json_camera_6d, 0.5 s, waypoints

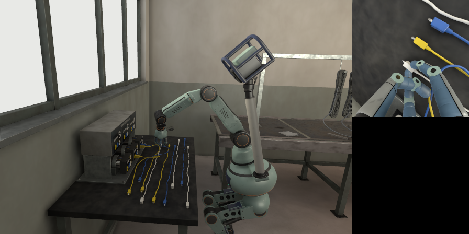R -107 199 1589, -2 79 61, -7 61 -79, 19, tips 0 29 102, 13 1 148, -11 1 148. Base. Camera 599, 3 -97 -24
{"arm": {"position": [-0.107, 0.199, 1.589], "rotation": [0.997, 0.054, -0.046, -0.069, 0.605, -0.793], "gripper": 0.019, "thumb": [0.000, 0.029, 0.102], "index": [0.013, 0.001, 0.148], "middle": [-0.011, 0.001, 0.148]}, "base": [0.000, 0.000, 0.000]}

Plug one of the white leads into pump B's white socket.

{"arm": {"position": [-0.125, 0.103, 1.499], "rotation": [0.860, -0.089, 0.503, 0.448, 0.602, -0.661], "gripper": 0.004, "thumb": [0.000, 0.029, 0.102], "index": [-0.006, -0.001, 0.140], "middle": [0.007, -0.001, 0.140]}, "base": [0.000, 0.000, 0.000]}
